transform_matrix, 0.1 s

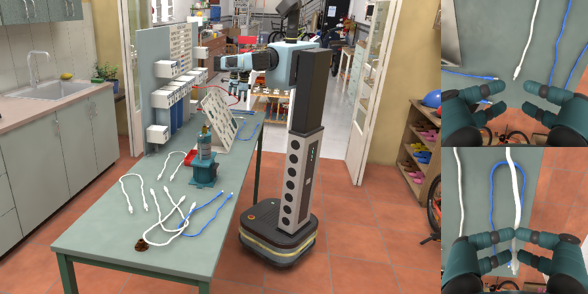R 585 -146 101, 3 3 -100, 62 -78 0, 0, tips 19 -6 108, 19 8 107, -19 11 106, -19 -11 106. L 413 -49 120, 3 4 -100, 62 -78 -1, 22, tips 19 19 109, 19 -20 109, -19 -19 109, -19 19 109. Base. Camera -953 1618 722, 62 -67 -40, -72 -69 3
right matrix: 0.781 0.624 0.032 0.585 0.624 -0.781 0.025 -0.146 0.041 0.000 -0.999 0.101; gripper: 0.000; thumb: 0.019 -0.006 0.108; index: 0.019 0.008 0.107; middle: -0.019 0.011 0.106; ring: -0.019 -0.011 0.106
left matrix: 0.782 0.622 0.030 0.413 0.621 -0.783 0.040 -0.049 0.049 -0.013 -0.999 0.120; gripper: 0.022; thumb: 0.019 0.019 0.109; index: 0.019 -0.020 0.109; middle: -0.019 -0.019 0.109; ring: -0.019 0.019 0.109
base: 0.000 0.000 0.000

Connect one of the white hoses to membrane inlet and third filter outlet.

right matrix: 0.781 0.624 0.034 0.585 0.624 -0.781 0.024 -0.146 0.041 0.003 -0.999 0.101; thumb: 0.019 0.006 0.096; index: 0.019 -0.011 0.090; middle: -0.019 -0.007 0.091; ring: -0.019 0.007 0.091
left matrix: 0.782 0.622 0.039 0.412 0.621 -0.783 0.030 -0.057 0.049 0.001 -0.999 0.097; middle: -0.019 -0.020 0.109
